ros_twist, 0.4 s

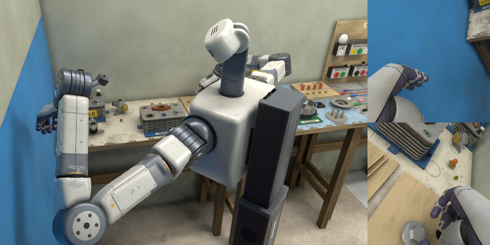R 454 -550 53, 0 0 -100, 65 76 0, 21, tips 17 22 107, 17 72 108, 7 44 74, -10 41 66, -21 39 60. L 366 389 339, 0 0 -100, -100 4 0, 96, tips 15 12 123, 21 -106 124, 4 -106 125, -13 -107 122, -28 -104 102. Base. Camera -361 863 879, 48 -71 -52, -82 -58 3

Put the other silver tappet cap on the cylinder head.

right_twist: {linear: {x: -0.002, y: -0.005, z: -0.069}, angular: {x: 0.00, y: 0.00, z: -0.04}}
right_gripper: {position: 0.021}
right_thumb: {thumb_x: 0.000, thumb_y: 0.000, thumb_z: 0.000}
right_index: {index_x: 0.000, index_y: 0.000, index_z: 0.000}
right_middle: {middle_x: 0.000, middle_y: 0.000, middle_z: 0.000}
right_ring: {ring_x: 0.000, ring_y: 0.000, ring_z: 0.000}
right_little: {little_x: 0.000, little_y: 0.000, little_z: 0.000}
left_twist: {linear: {x: 0.000, y: 0.000, z: 0.000}, angular: {x: 0.00, y: 0.00, z: 0.00}}
left_gripper: {position: 0.096}
left_thumb: {thumb_x: 0.000, thumb_y: 0.000, thumb_z: 0.000}
left_index: {index_x: 0.000, index_y: 0.000, index_z: 0.000}
left_middle: {middle_x: 0.000, middle_y: 0.000, middle_z: 0.000}
left_ring: {ring_x: 0.000, ring_y: 0.000, ring_z: 0.000}
left_little: {little_x: 0.000, little_y: 0.000, little_z: 0.000}
cmd_vel: {linear: {x: 0.000, y: 0.000}, angular: {z: 0.000}}
